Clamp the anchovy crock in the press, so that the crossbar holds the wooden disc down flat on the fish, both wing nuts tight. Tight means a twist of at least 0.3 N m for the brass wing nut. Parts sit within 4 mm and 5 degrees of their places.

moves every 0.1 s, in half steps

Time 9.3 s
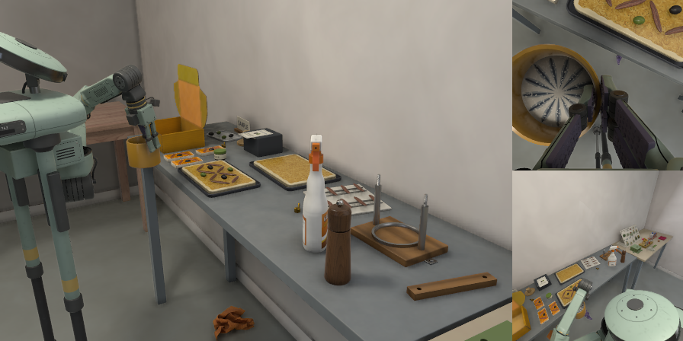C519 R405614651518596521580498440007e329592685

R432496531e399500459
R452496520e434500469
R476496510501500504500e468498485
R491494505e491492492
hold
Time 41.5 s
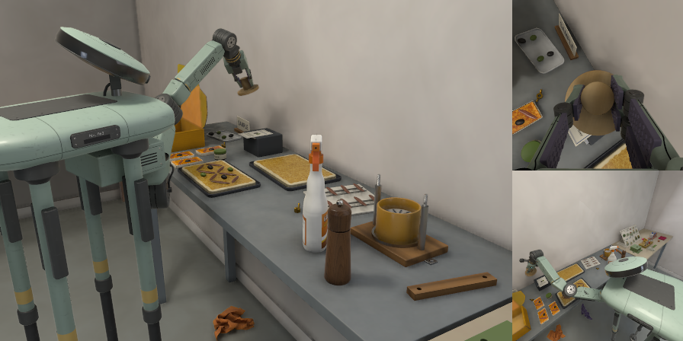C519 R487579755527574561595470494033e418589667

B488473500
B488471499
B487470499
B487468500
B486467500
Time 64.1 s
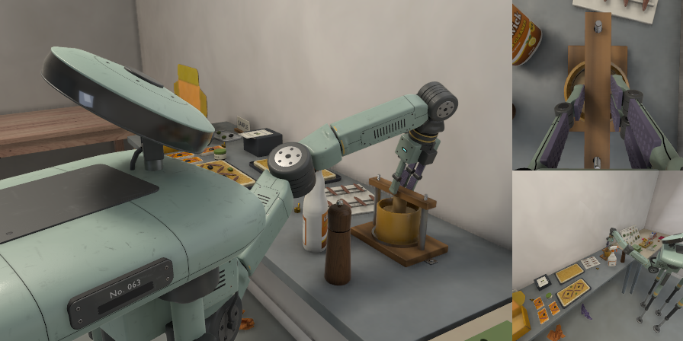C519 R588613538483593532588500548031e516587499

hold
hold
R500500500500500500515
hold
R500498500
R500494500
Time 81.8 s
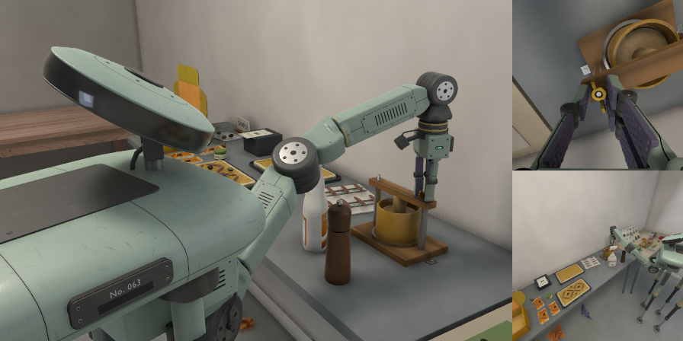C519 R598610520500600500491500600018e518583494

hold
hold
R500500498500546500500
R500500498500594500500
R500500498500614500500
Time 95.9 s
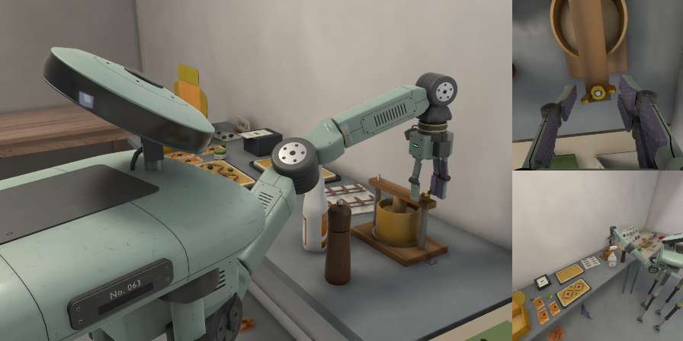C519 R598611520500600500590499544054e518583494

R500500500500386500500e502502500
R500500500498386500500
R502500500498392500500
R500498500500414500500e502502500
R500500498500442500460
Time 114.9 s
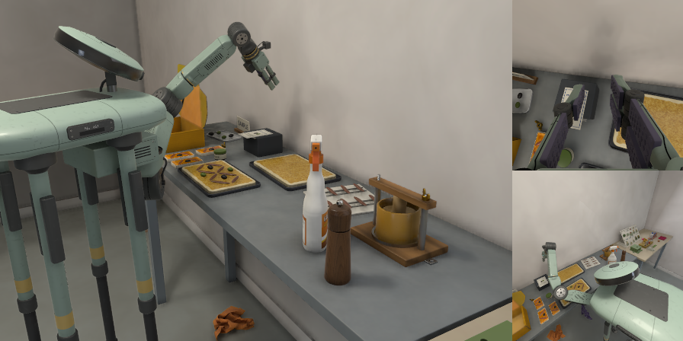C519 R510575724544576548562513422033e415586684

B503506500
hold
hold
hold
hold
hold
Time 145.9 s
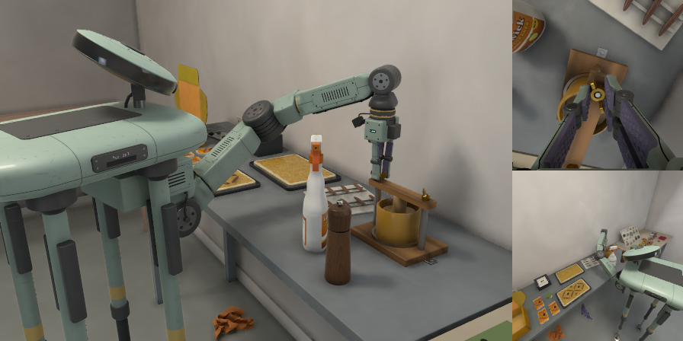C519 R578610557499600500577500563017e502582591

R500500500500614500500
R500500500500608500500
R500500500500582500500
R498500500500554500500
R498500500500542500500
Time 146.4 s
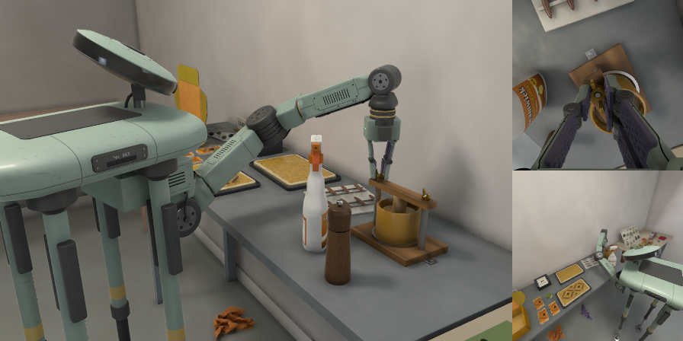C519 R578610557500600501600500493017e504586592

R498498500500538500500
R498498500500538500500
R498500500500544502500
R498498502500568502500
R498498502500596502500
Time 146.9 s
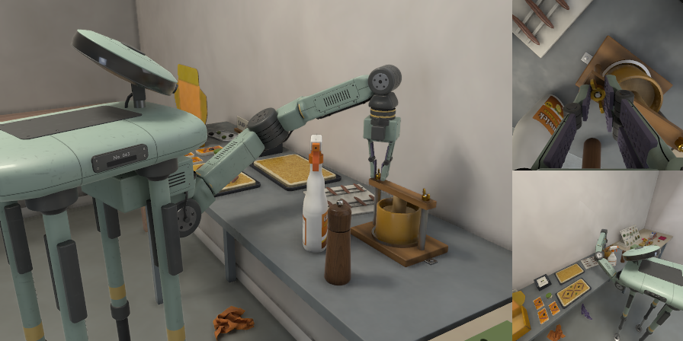C519 R579610557500600501584500446017e505588593

R498500502500608502500
R498500502500612502500e504506501
R498500502500614502500
R498500502500616502500e500498498
R498500502500616502500
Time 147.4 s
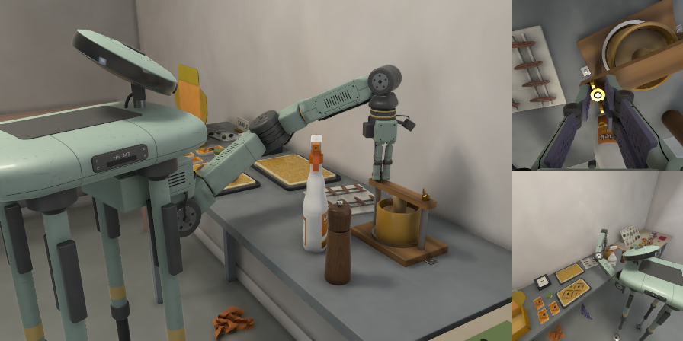C519 R579610557500600500498500400017e506590593

R498500502500614502500e500498498
R497500504500614502500
R497500504500614502500e498496500
R497500504502614502500
R497500504502608502500e500496498
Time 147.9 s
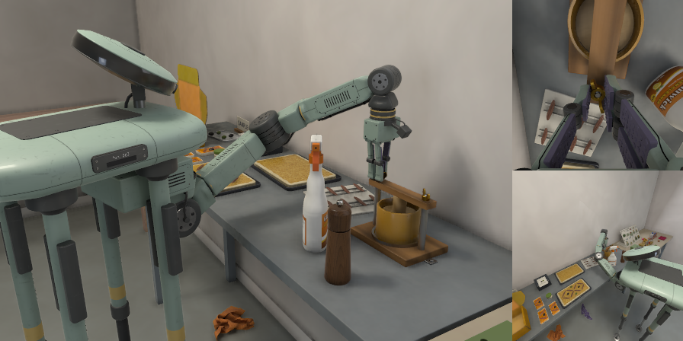C519 R579610556500600500413500451017e506590593

R499500504502584502500
R499498504502556502500
R499498504502540502500
R499498504500538502500e498496498
R499498504500536502500
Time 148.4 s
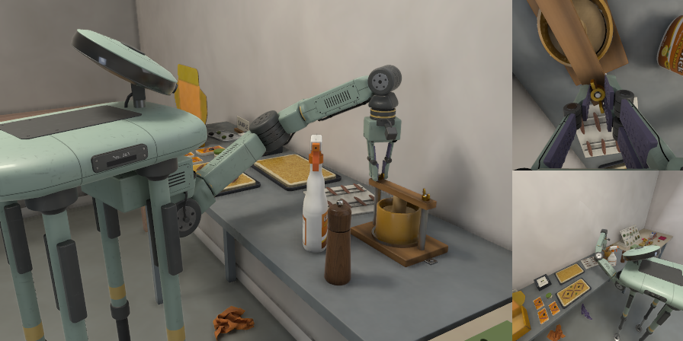C519 R579610556500600500400500497017e507590593

R499498504502542500500
R499498504502568500500e498498498
R499498504502596500500e498496498
R499498504502610500500e498496498
R499498504500614500500e500496498
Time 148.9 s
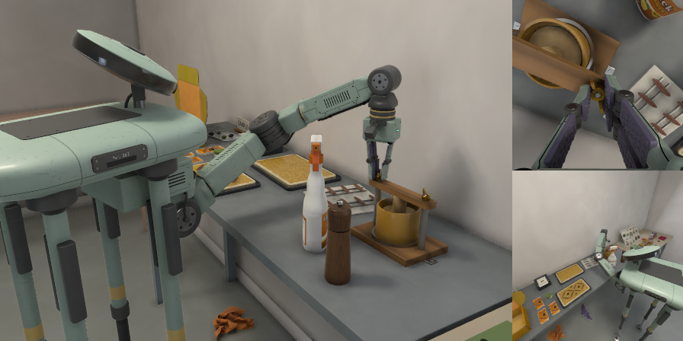C519 R578610556500600500426500567017e506590593

R499498504500612500500
R499498504502614500500e500498498
R500500502502616500500e498494498
R500500502500608500500
R502498502500584500500e500498498
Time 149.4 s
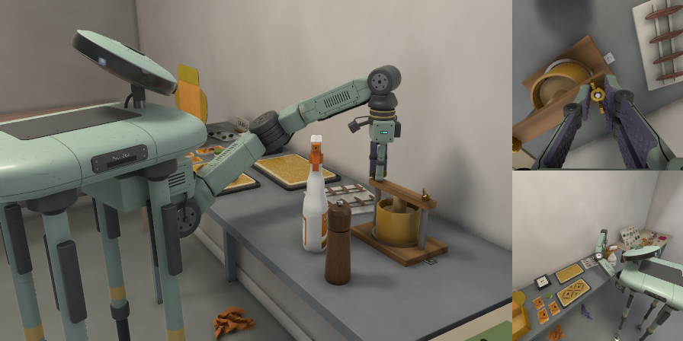C519 R578610557500600500516500599017e506590593

R500498502500556500536
R500498502500536500500
R500498502500526500500
hold
R500502498500504500500
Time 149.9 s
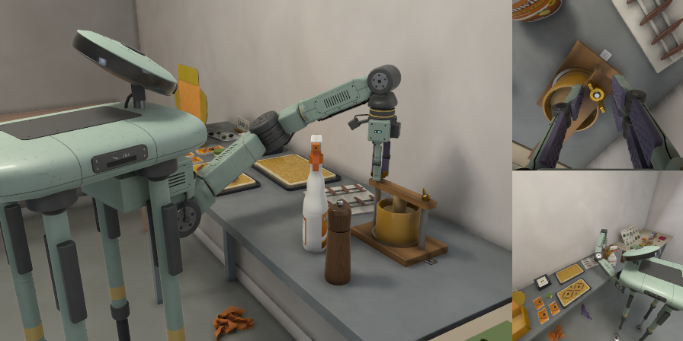C519 R578610557500600500541500591041e506590593

hold
hold
hold
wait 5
R500500500500454500500
R500500500502408500500
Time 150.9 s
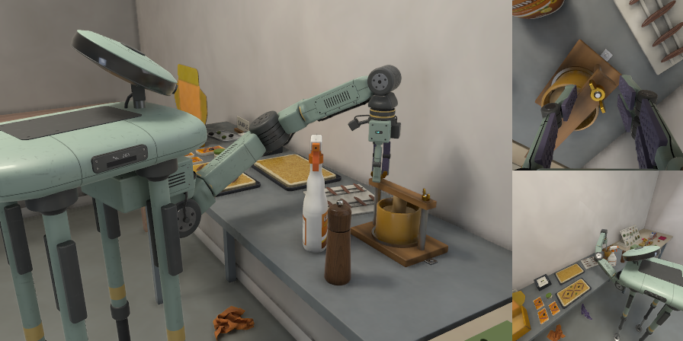C519 R578610557500600500529500596053e506590593

R500500500502390500500e488478496
R500500500500388500500
R500498500500386498500
R500500500500384498500
R500500500500384500500
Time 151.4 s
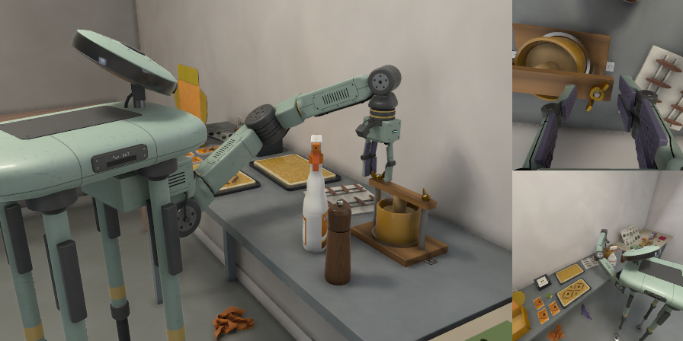C519 R578610557500600501434499576053e503585592

R500500502500384500500
R502498500500386498500
R500500500500384498500e496490497
R500500500500388500500e500500500
R500502502500388500500e502502500
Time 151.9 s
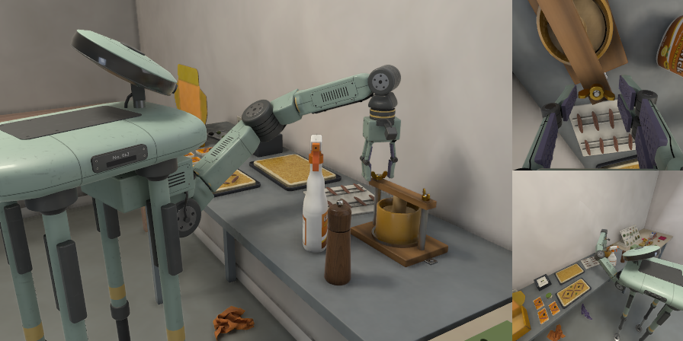C519 R578610557500600500402500482053e502582591

R500500502500386500500e500500500
R500500500500388500500e500500500
R500498500500386500500e500500500
R500500500500386500500e500500500
R500500500502388498500e500500502
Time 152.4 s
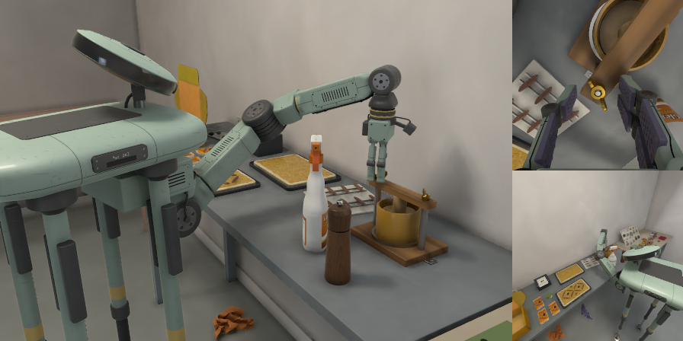C519 R578610557499600500465500406053e502582591

R500500500502386498500e500500502
R498500500500384500500e500500500
R500500502500386500500e500500500
R500500500500384500500e500500500
R500500498500386500500e500500500
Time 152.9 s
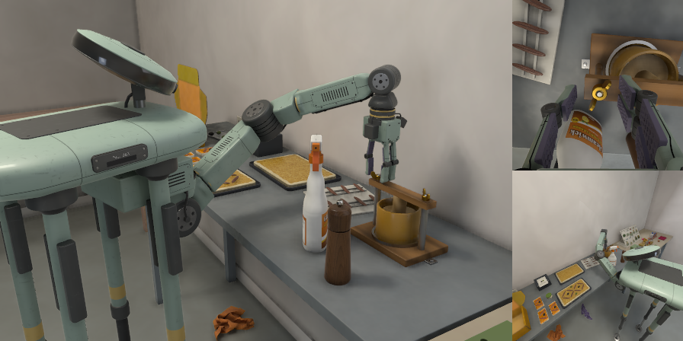C519 R578610557500600500562501422053e502582592

R498502500500386500500e500502500
R500500500502386500500e500500498
R500500500502386500500e500500500
R500498498500386498500e500500502
R500500500500386498500e500502502
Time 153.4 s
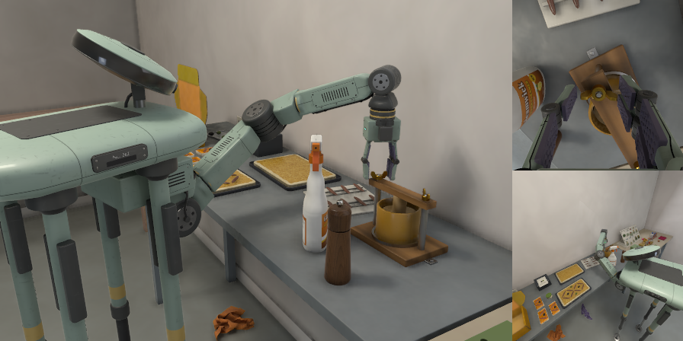C519 R578610557500600501599500513053e502582592

R500500500500390500500e500500500
R500500500500416500500
R500500498500442500460e500500500
R500500500500462500460
R500500500500472500460
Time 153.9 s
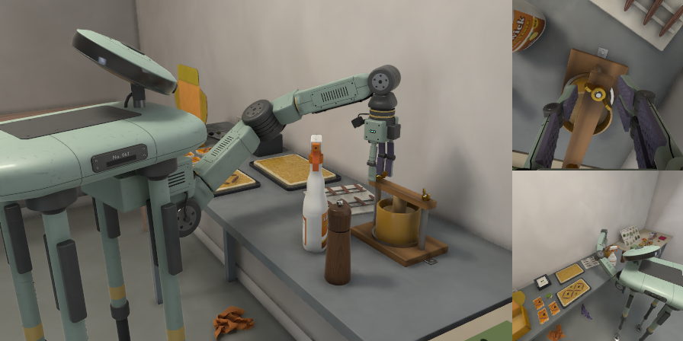C519 R578610557500600500568500574047e502582592

R500500500500484500460
R500500498500494500500
hold
hold
hold
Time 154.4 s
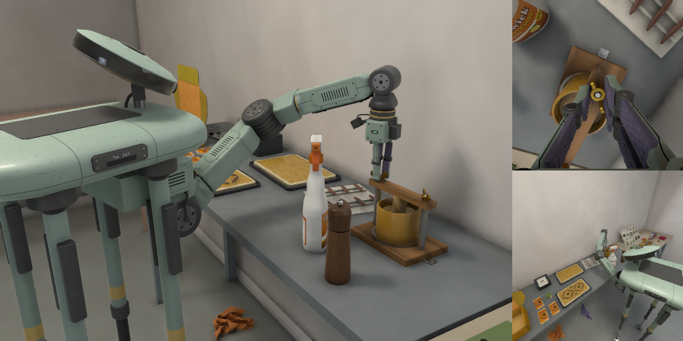C519 R578610557500600501562500579017e501581591

hold
R498500500500548500500
R498500500500594500500
R498500502500612500500
R498500502500614502500e515526507
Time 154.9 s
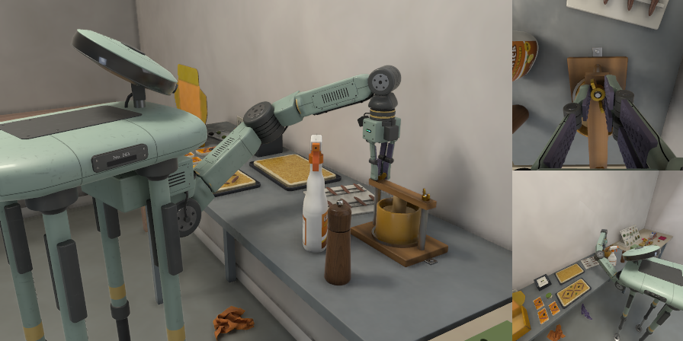C519 R578610557500600501593500537017e503584592

R498500502500614502500
R498500500500614502500
R498500500500616502500
R498500502500614502500
R498500502500616502500
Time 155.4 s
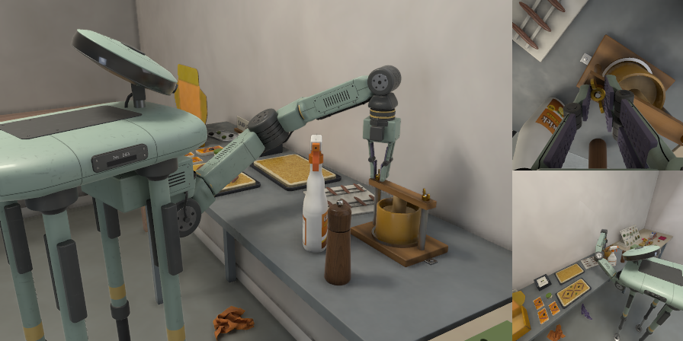C519 R578610557500600501580500440017e506589593

R498500502500618502500e504506499
R498500502500616502500
R498500502500616502500e500498498
R498500502500614502500
R498500502502614502500e500498498
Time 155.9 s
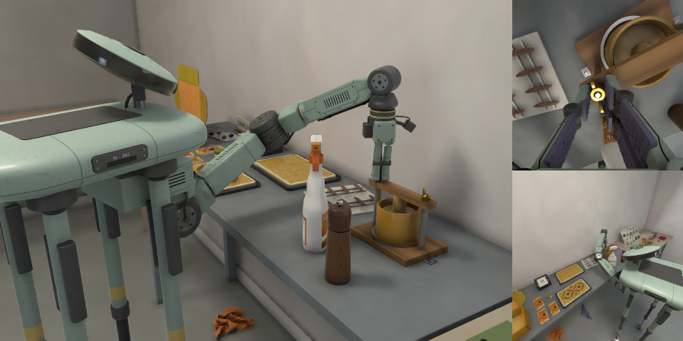C519 R579611557501600500488500401017e506590593

R498500502502616502500
R498500502502616502500e500496498
R498498502500616502500
R498498502500614502500e498496498
R498498502500618502500
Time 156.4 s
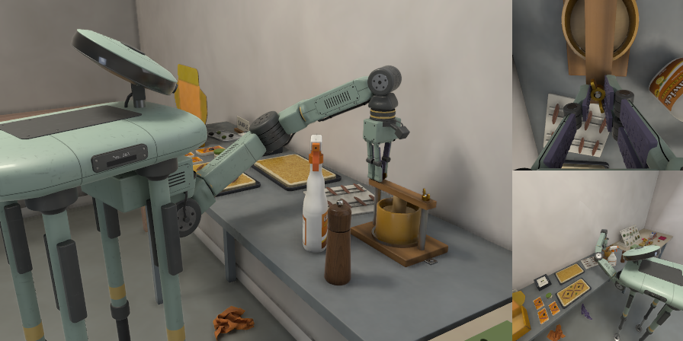C519 R579611556500600500408500460017e506590593

R498498502502614502500e498498498
R498498502502614502500e498496498
R498498502500614502500
R498498502500616502500e500498498
R498498502502614502500
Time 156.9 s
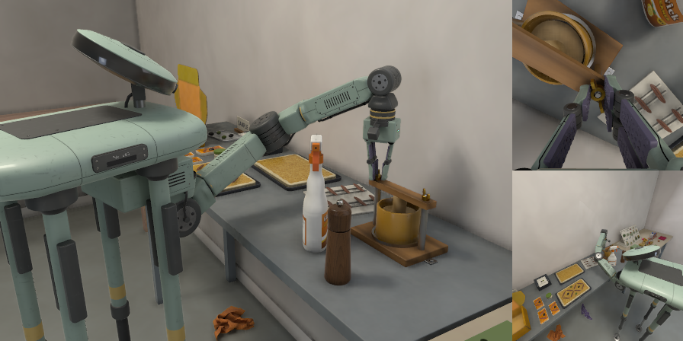C519 R578611556500600500419500559017e506590594

R498498502502616500500e498496498
R498498502502612502500e499496496
R498498502502616502500e499496496
R498498502500608500500
R498498502500586500500e502498498
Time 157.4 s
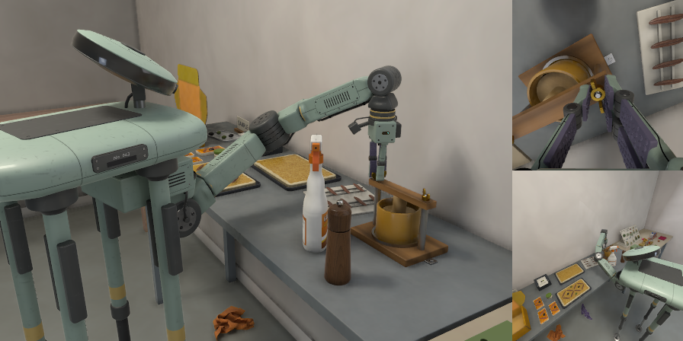C519 R578611557500600500508500600017e506590593

R498498502500558500536
R498498500500536500500
R500498500500524500500
R502500500502514500500
hold
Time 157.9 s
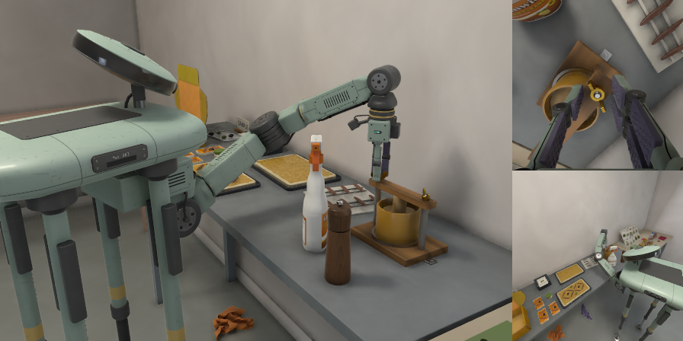C519 R578610557500600501541500591041e507590593

R500500498500500500500
hold
R500502500
hold
R500500500500474500500
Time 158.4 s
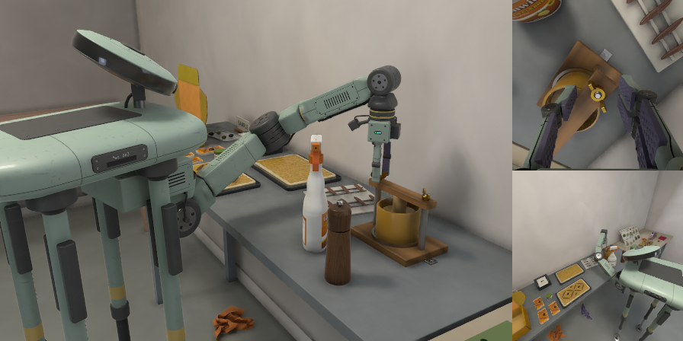C519 R578611557500600501542500591053e507590593

R500500500500430500500e490484498
R500500500500398500500
R500498500500386500500
R502498500500382500500
R500500500500386500500
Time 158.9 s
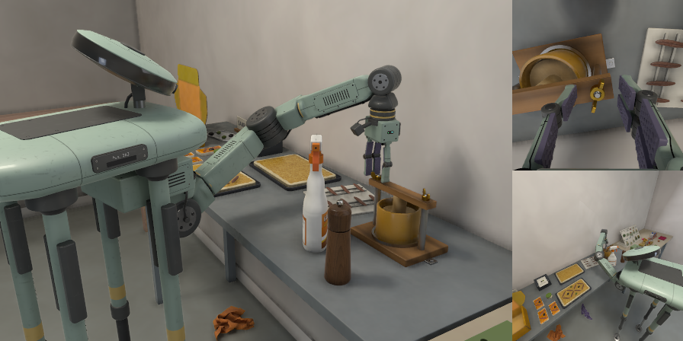C519 R578610557499600500460499592053e504586592

R500500500500384498500
R500500500500388498500
R500500502500386500500
R502500502500384500500
R500500500500382500500e498494498
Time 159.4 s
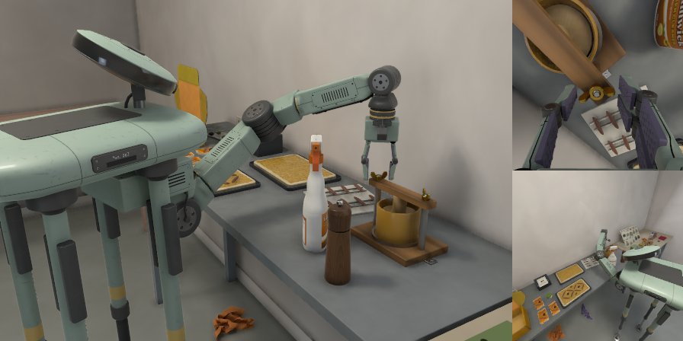C519 R578611557500600500401500512053e502582591

R500500500500382500500e502502500
R500500500500386500500e502502500
R500500500502386500500e500500498
R500500500502400498500
R500500500500426498500e500500502
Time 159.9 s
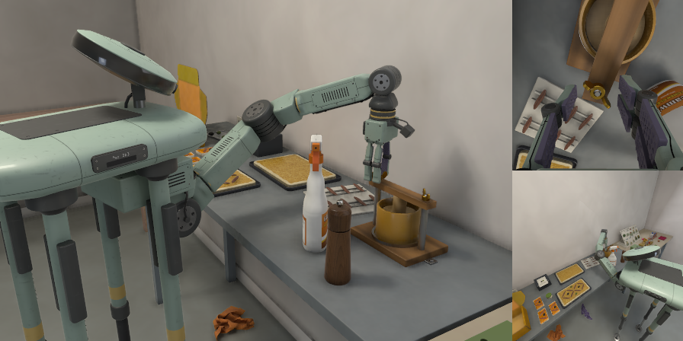C519 R578611557500600501438500421053e502581591

R500500502500452500460
R500500500500464500460
R500500500500478500460
R498500500500490500462
R500500500
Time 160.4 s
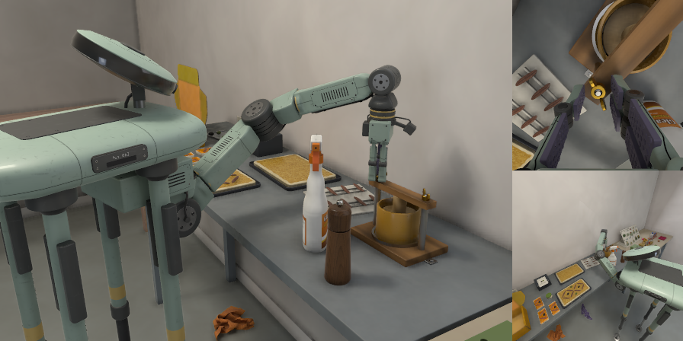C519 R578610557500600501463500407028e501581591

hold
hold
hold
hold
R502500500500546500500
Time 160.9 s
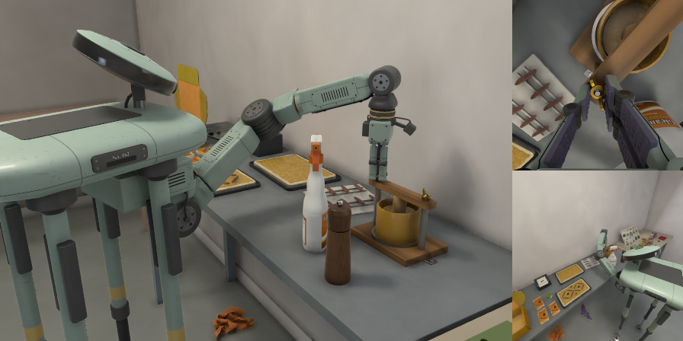C519 R578611557499600501463500407017e501581591

R502500500498594500500
R502500500498616500500
R502500500498618500500
R500500498498614502500
R500498498500618502500
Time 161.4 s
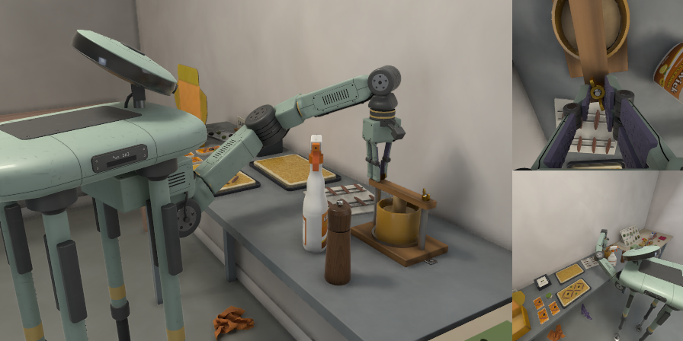C519 R578611557500600501403500475017e504586593

R500498498500616502500
R498498498498616502500
R498498498498614502500
R496498497500616502500e504506499
R496498497500616502500e500500498
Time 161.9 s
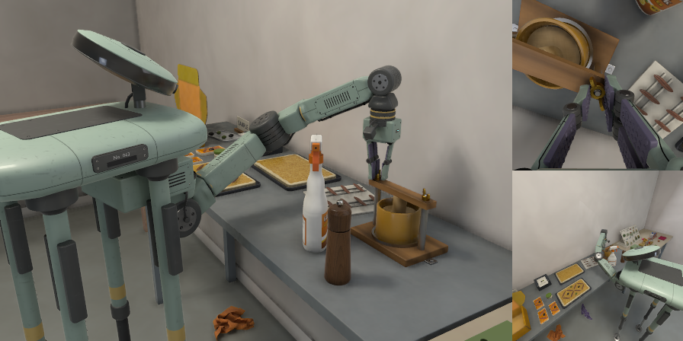C519 R579611557500600501429500571017e506590593

R496498497500618502500e500498498
R498498500500476500500e500500500
hold
hold
R500500502500490500500
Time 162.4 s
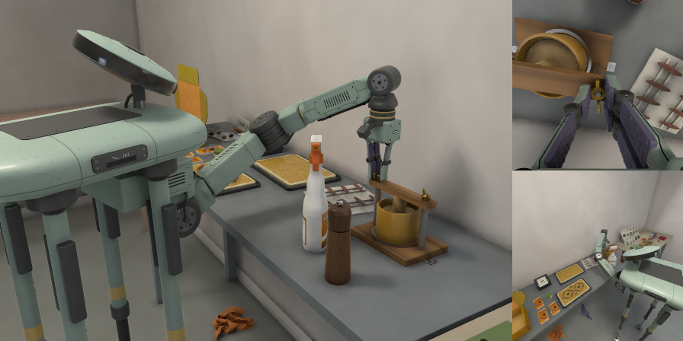C519 R579611556501600500438500578017e506590593

hold
R500498502500504500500
R500498502500526500500
R500498502500548500500
R500498502502548500500
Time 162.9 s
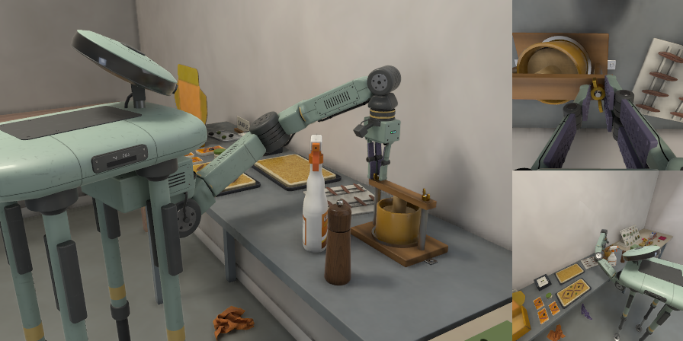C519 R578611557501600500456500590017e507591593

R500498502502536500500e498496498
R500498502500522500500
hold
hold
R502498502502504500519
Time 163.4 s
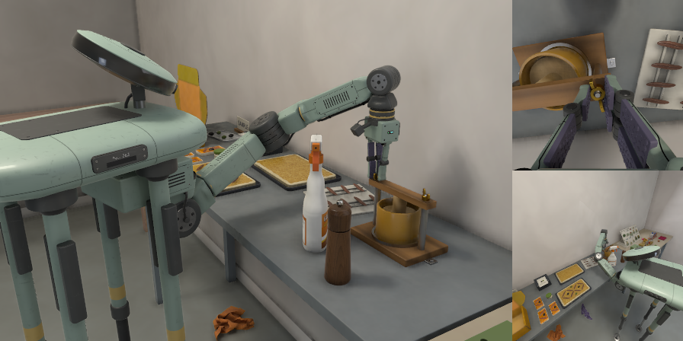C519 R578611557501600500467500594017e506590594

hold
R500498500
hold
R500496500500500500500
R500484500
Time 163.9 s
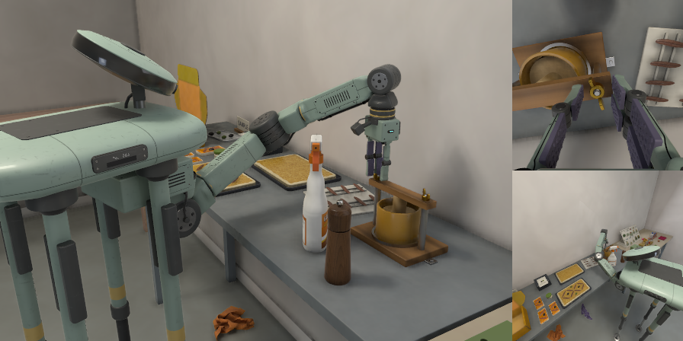C519 R579610557501600500468500595036e507590593

R500470500501500496500e489476490
R500460500502500488500e480468497
R499452504501500482500
R494446513501500480500
R487444528503500480500
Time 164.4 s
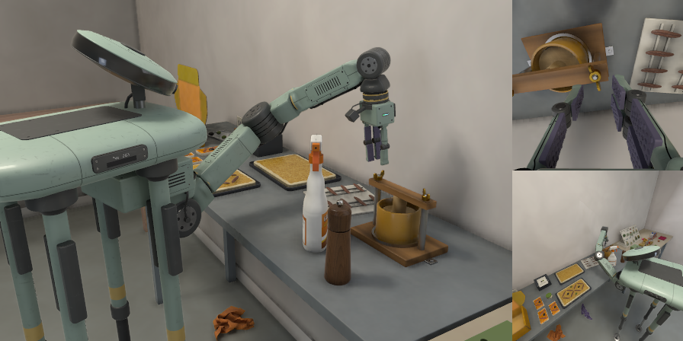C519 R578598559513599502468502595036e502583593

R476442547506500479500
R467444563506500479500
R461454573507500483500
R464468571504498487500
R470482556503498492500
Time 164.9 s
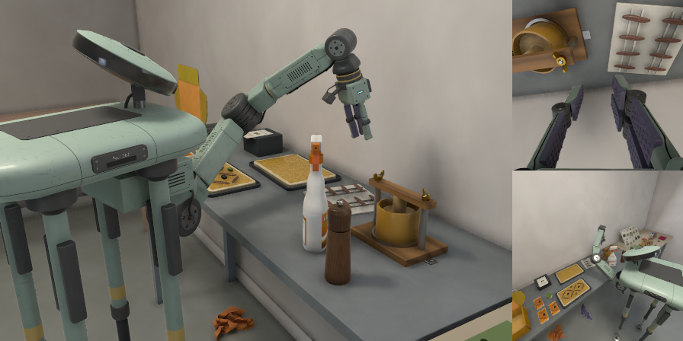C519 R569586575529595507468503595036e487579604

R479492539
R491498519
hold
R500500500
hold
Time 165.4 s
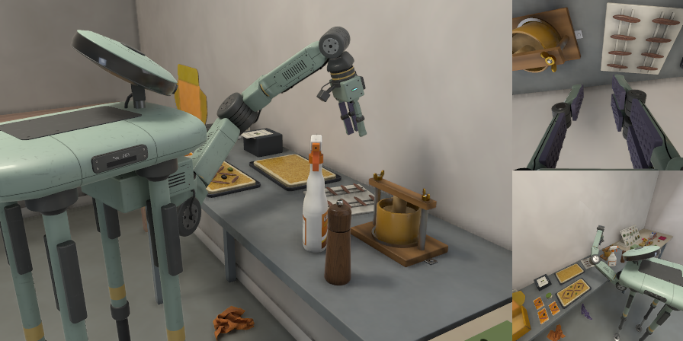C519 R567585579529595507468503595036e483579607

hold
hold
hold
hold
hold
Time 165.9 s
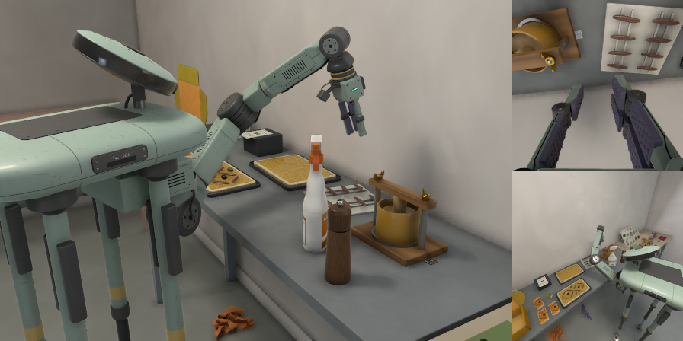C519 R567585579529595507468502595036e483579607

done
